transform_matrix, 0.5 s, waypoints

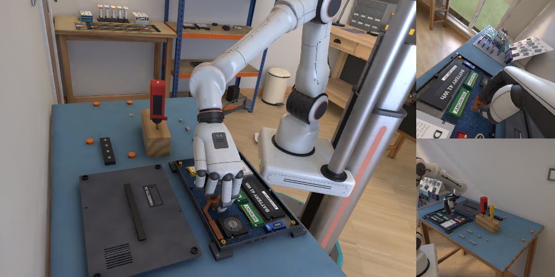R 330 453 832, 0 1 -100, -42 91 1, 17, tips 19 45 177, 33 80 177, 9 86 178, -14 61 79, -31 60 72. Base. Camera 361 1015 1345, 3 -85 -52, -99 -11 13
matrix: -0.907 -0.420 0.002 0.330 -0.420 0.907 0.009 0.453 -0.005 0.008 -1.000 0.832; gripper: 0.017; thumb: 0.019 0.045 0.177; index: 0.033 0.080 0.177; middle: 0.009 0.086 0.178; ring: -0.014 0.061 0.079; little: -0.031 0.060 0.072
base: 0.000 0.000 0.000

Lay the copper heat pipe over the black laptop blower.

matrix: -0.907 -0.422 0.001 0.330 -0.422 0.907 0.007 0.453 -0.004 0.006 -1.000 0.834; gripper: 0.027; thumb: 0.021 0.042 0.177; index: 0.034 0.090 0.178; middle: 0.009 0.091 0.178; ring: -0.015 0.058 0.088; little: -0.030 0.057 0.081
